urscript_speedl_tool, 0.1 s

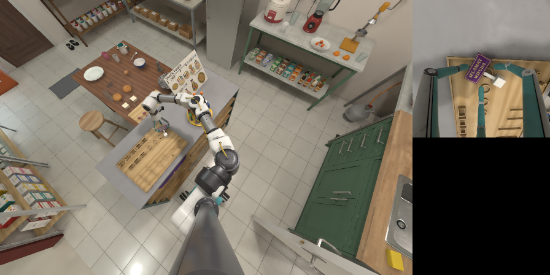R -376 1067 521, 3 99 -10, 46 -10 -88, 70, tips 0 -42 200, 36 21 200, -36 21 200. Base. Head -50 68. Camera 1119, 0 93 37, 100 0 0

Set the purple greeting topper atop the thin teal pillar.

speedl(in_tool([0.002, -0.001, 0.034, 0.09, 0.00, 0.00]), a=5)
rq_move(151)
set_thumb([0.000, 0.000, 0.000])
set_index([0.009, 0.006, 0.000])
set_middle([0.000, 0.000, 0.000])
set_base([0.000, 0.000, 0.00])
set_head([0.00, 0.00])
